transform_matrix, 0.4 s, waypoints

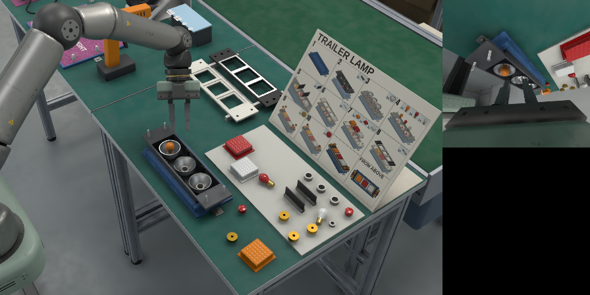R 583 60 101, -33 -50 -80, 84 -54 -1, 26. Base. Camera 33 -871 1089, 42 57 -70, 81 -59 1
matrix: 0.424 0.845 -0.327 0.583 0.677 -0.535 -0.505 0.060 -0.601 -0.008 -0.799 0.101; gripper: 0.026
base: 0.000 0.000 0.000

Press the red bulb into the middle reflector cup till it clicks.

matrix: 0.104 0.993 -0.060 0.641 0.794 -0.119 -0.596 0.055 -0.599 0.015 -0.800 0.101; gripper: 0.036
